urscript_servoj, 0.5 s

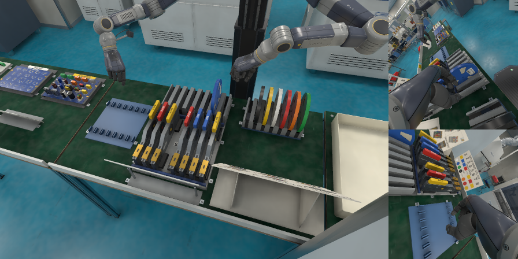R joints 89 59 -71 74 86 -75 -73, 444 -498 1012, 13 -13 -98, 71 71 0, 16, tips 15 25 124, 15 68 125, 6 43 74, -10 40 66, -21 39 59. L joints 49 72 -99 116 85 -56 -25, 334 37 1042, 0 0 -100, -1 100 0, 19, tips 15 -30 124, 24 -64 125, 7 -65 125, -10 -40 64, -22 -39 58. Torso joints 709. Base. Camera 1101 116 1716, -55 -23 -80, -31 95 -7
servoj([1.5509, 1.0303, -1.2362, 1.2924, 1.5025, -1.3095, -1.2786]) # right
rq_move(213) # right
set_thumb([0.015, 0.025, 0.124]) # right
set_index([0.015, 0.068, 0.125]) # right
set_middle([0.006, 0.043, 0.074]) # right
set_ring([-0.010, 0.040, 0.066]) # right
set_little([-0.021, 0.039, 0.059]) # right
servoj([0.8511, 1.2620, -1.7242, 2.0279, 1.4859, -0.9701, -0.4427]) # left
rq_move(203) # left
set_thumb([0.015, -0.030, 0.124]) # left
set_index([0.024, -0.064, 0.125]) # left
set_middle([0.007, -0.065, 0.125]) # left
set_ring([-0.010, -0.040, 0.064]) # left
set_little([-0.022, -0.039, 0.058]) # left
set_torso([0.709])
set_base([0.000, 0.000, 0.0000])

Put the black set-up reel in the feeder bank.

servoj([1.5471, 1.0312, -1.2359, 1.2876, 1.5026, -1.3085, -1.2794]) # right
rq_move(214) # right
set_index([0.015, 0.067, 0.125]) # right
set_middle([0.006, 0.043, 0.075]) # right
set_ring([-0.010, 0.040, 0.065]) # right
servoj([1.1939, 1.2497, -1.7896, 2.0233, 1.6471, -1.0424, -0.8250]) # left
set_ring([-0.010, -0.040, 0.066]) # left
set_little([-0.021, -0.039, 0.059]) # left
set_base([0.000, 0.000, -0.0001])
